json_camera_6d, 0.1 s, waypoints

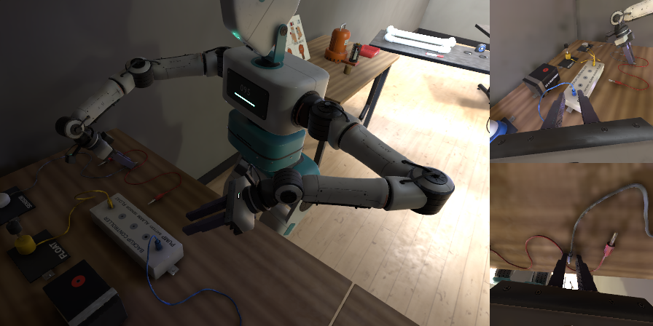R -434 -1 1129, 36 41 84, -67 -50 54, 22. L -131 145 733, -86 37 35, 4 -63 77, 32. Base. Camera 762, 7 -77 -63
{"right": {"position": [-0.434, -0.001, 1.129], "rotation": [-0.642, 0.761, -0.094, -0.675, -0.502, 0.541], "gripper": 0.022}, "left": {"position": [-0.131, 0.145, 0.733], "rotation": [-0.511, -0.677, -0.530, 0.039, -0.634, 0.772], "gripper": 0.032}, "base": [0.000, 0.000, 0.000]}

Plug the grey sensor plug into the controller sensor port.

{"right": {"position": [-0.434, -0.002, 1.129], "rotation": [-0.642, 0.761, -0.095, -0.675, -0.502, 0.540], "gripper": 0.000}, "left": {"position": [-0.131, 0.145, 0.733], "rotation": [-0.513, -0.677, -0.527, 0.033, -0.629, 0.777], "gripper": 0.032}, "base": [0.000, 0.000, 0.000]}
